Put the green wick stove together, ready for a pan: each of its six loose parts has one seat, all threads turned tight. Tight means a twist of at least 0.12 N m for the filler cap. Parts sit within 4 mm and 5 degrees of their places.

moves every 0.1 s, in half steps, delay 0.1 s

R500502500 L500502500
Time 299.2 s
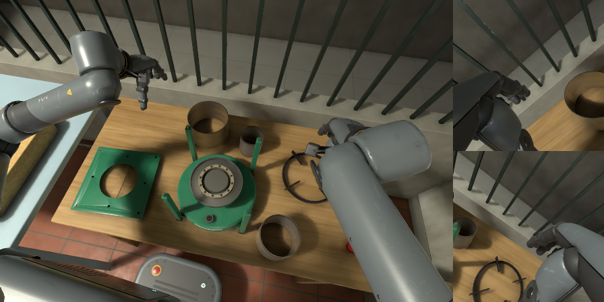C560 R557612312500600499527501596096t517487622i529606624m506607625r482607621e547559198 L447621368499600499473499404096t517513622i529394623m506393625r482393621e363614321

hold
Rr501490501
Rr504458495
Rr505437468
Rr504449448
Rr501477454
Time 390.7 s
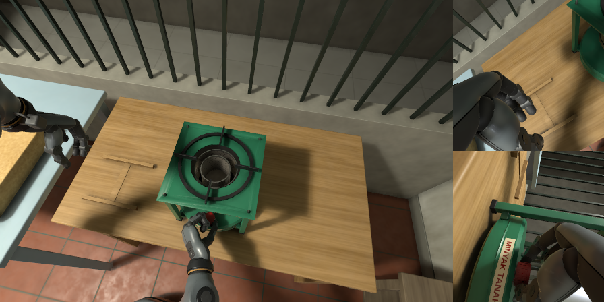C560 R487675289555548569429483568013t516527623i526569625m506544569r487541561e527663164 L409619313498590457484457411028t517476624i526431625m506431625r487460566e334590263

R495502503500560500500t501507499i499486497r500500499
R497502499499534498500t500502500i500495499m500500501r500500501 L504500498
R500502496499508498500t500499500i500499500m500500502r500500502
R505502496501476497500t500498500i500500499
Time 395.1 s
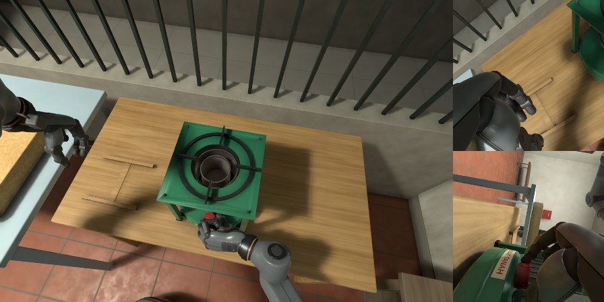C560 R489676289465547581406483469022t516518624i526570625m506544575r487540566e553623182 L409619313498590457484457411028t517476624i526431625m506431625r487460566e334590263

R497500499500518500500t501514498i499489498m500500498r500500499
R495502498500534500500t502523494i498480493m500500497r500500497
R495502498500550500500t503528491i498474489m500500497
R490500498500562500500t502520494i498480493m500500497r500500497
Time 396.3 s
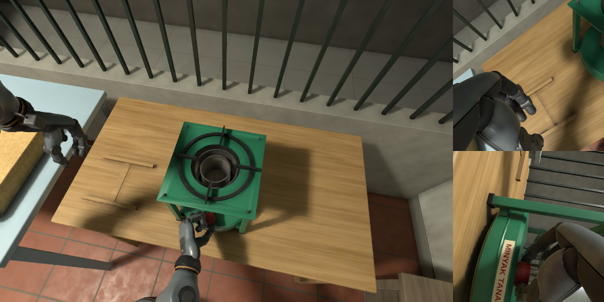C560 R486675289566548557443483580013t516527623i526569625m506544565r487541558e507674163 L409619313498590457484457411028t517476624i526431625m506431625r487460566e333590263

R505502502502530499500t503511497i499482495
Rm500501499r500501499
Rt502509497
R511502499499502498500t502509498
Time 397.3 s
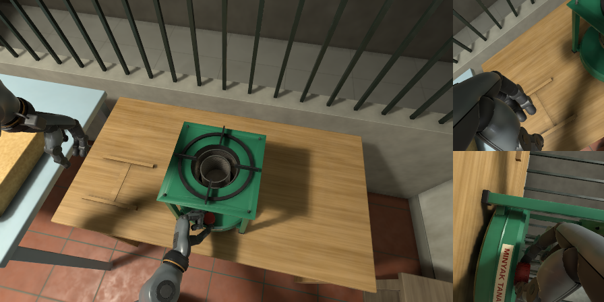C560 R486675288575548546457483589012t517529623i526570625m506545563r486543556e495677168 L409619313498590457484457411028t517476624i526431625m506431625r487460566e334590263

R511502499501472497500t500497500i500500499
R513502499502456499500t500496500i500499500
R510502498502444499500i500499500
R507500497502438499500
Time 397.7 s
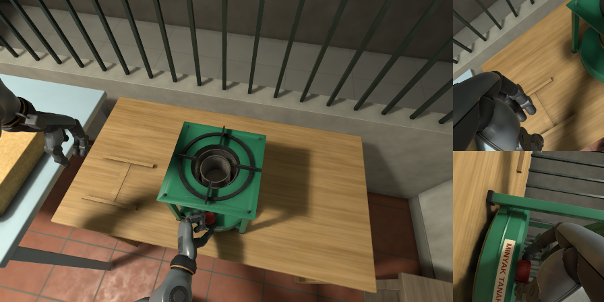C560 R487675288566547558442483579017t517526623i526575625m506545563r486543556e504675163 L410619313498590457483457411028t517476624i526431625m506431625r487460566e334590263

R504500498500438500500 L499502498
R502500499500446500500i500497499
R503500501500458500500t500499501i500499500m500499512r500498510
R502500499500474500500t500500501i500498500
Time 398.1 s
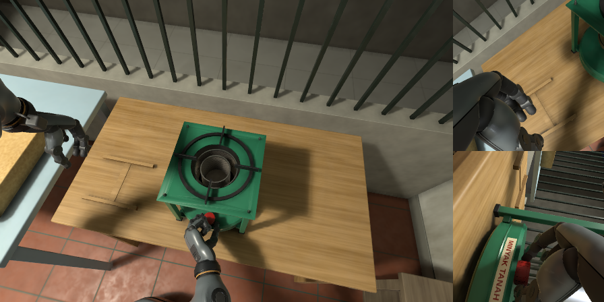C560 R488675288536547580414484549018t517525623i526574625m506545563r486543556e530660160 L410619313497590457484457411028t517476624i526431625m506431625r487460566e333590263

R502502499500488500500t501509498i499490498m500500507r500499507
Rt500500501i500499500m500500503r500500503
Rt500500501i500499500m500500501
R500502500500510500500t501511498i499489498m500500499r500500499 L503502501
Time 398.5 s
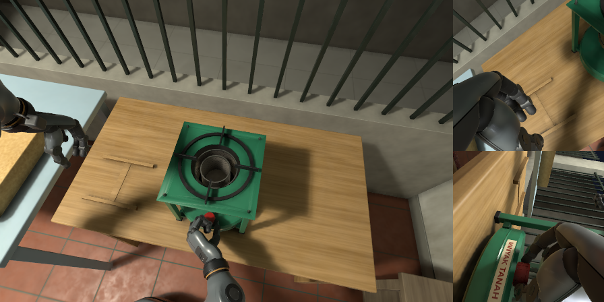C560 R488675288526547584409484538015t517526623i526571624m506544574r487541566e537653161 L409619313498590457484457411028t517476624i526431625m506431625r487460566e333590262

R498502501500522500500t502523493i498478494m500500497r500500497
R496502502500534500500t503527490i498474491
R496502502500542500500t503524492i498476492m500500497r500500497
R496502502500548500500i498478493m500500497r500500497
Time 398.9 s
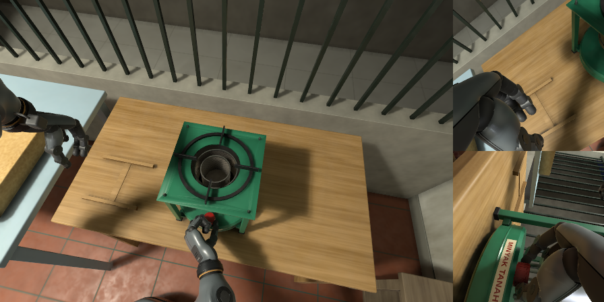C560 R487675288538547579415483550012t516528623i526569624m506544572r487541564e528661160 L410619313498590457484457411028t517476624i526431625m506431625r487460566e334590263

R497502503500552500500t504521494i498480494m500500497e388562515
R500502504499552498500t504518495i498483496m500500497r500500497
R503502505499548498500t505515496i499486497m500500497
R506504508501542497500t504511497i499489498m500500497r500501497
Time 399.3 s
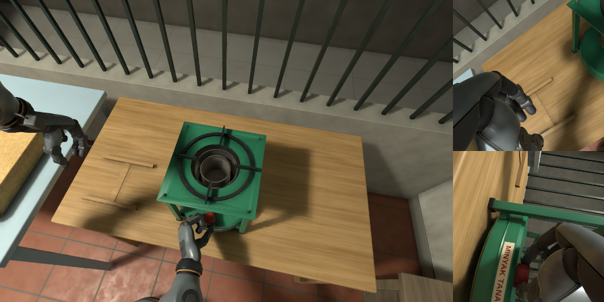C560 R486675288563548562438483576010t515529623i525567624m506544568r487541561e505674162 L409619313498590457484457411028t517476624i526431625m506431625r487460566e333590263

R510504507501534497500t502507498i499493498m500500497 L505502502
R513504505500520500500t502503499i500497500
Rm500501499r500501499
Ri500498500r500501500
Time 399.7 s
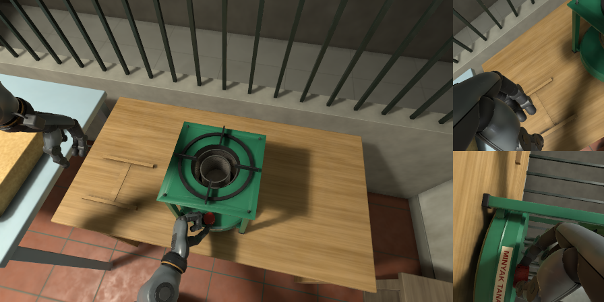C560 R484675288575548546456483588009t517530623i525566624m506544565r487542558e493678167 L409619313498590457484457411028t517476624i526431625m506431625r487460566e334590263

Ri500497500
Rt501502500i500497500m500500501r500500501
Rt500501500i500499500
R517504503501502497500t500499500i500501500m500499500r500500499
Rt500499500m500500499r500500499 L502502499
Rt500498500i500502500
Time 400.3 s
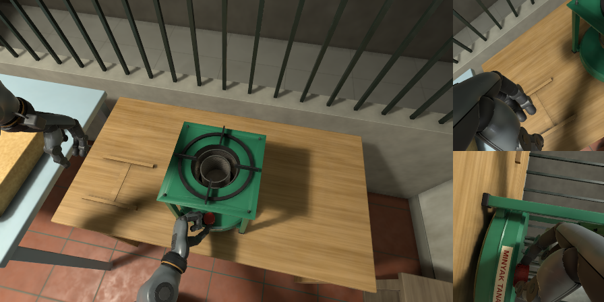C560 R485675287575547546456483588010t517529623i525568624m506544565r487542558e493678166 L409619313498590457484457411028t517476624i526431625m506431625r487460566e334590263

Rt500497500i500502501
R513502505t500493500i501506501m500500501r500499501
R504500500t500486501i501514502m500499505r500499505
R494498492t500495501i501509502m500500506r500499505
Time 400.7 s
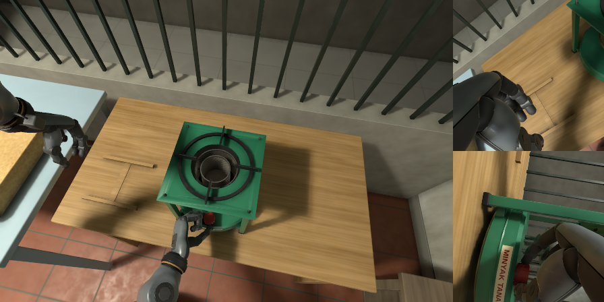C560 R485674287575547546457483589018t517524623i526572624m506544565r487542558e493678166 L409619313498590457484457411028t517476624i526431625m506431625r487460566e333590263

R482494480500498500500t500493500i501509500m500500506r500499506
R479488470499494498500t500497500i500501500m500500505r500499505
R488486459497490499500t500491500i501505500m500500504 L497502499
R497484451497488499500t500496500i500501500m500500503r500500502
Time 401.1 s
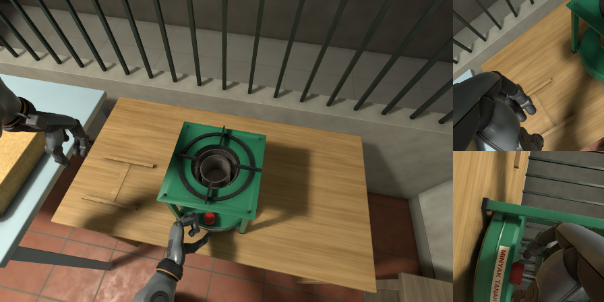C560 R482672282575547547454484588030t517516624i527582625m506544573r487540565e492677164 L410619313498590457483457411028t517476624i526431625m506431625r487460566e334590263

R507482444499492498500t500492500i501506500
R511482442t500497500i500502500
R510486451t500492500i501507500
R508490465t500489500i501511500
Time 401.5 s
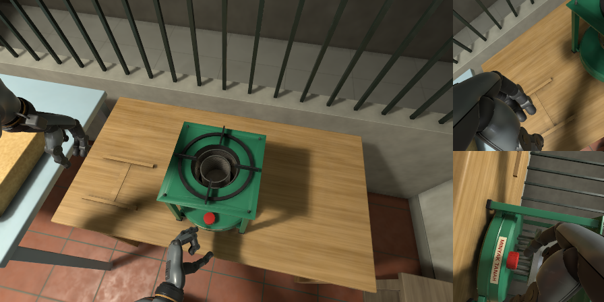C560 R483668271572547551450485585040t517509624i527586625m506544575r487540566e496675152 L409619313498590457484457411028t517476624i526431625m506431625r487460566e333590263

R506496484t500488500i501511500 L503502501
R503500496i501505500
L500502500
hold
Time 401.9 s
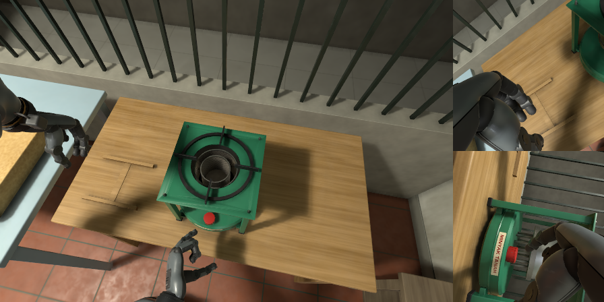C560 R484667268572547551450485585058t517496624i528597625m506544575r487540566e497673148 L410619313498590457484457411028t517476624i526431625m506431625r487460566e334590263

hold
hold
hold
hold
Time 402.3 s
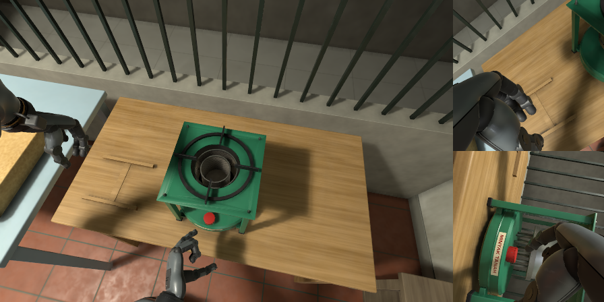C560 R484667268572547551450485585058t517496624i528597625m506544575r487540566e497673148 L409619313498590457484457411028t517476624i526431625m506431625r487460566e333590263

hold
hold
hold
hold
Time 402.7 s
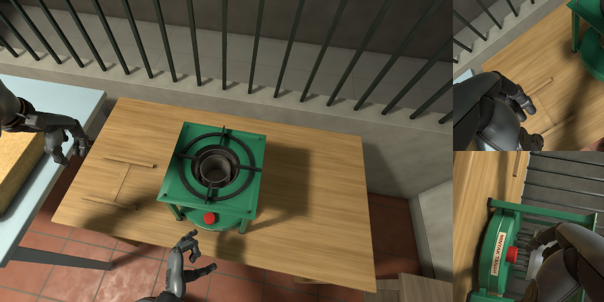C560 R484667268572547551450485585058t517496624i528597625m506544575r487540566e497673148 L409619313498590457484457411028t517476624i526431625m506431625r487460566e333590263

done
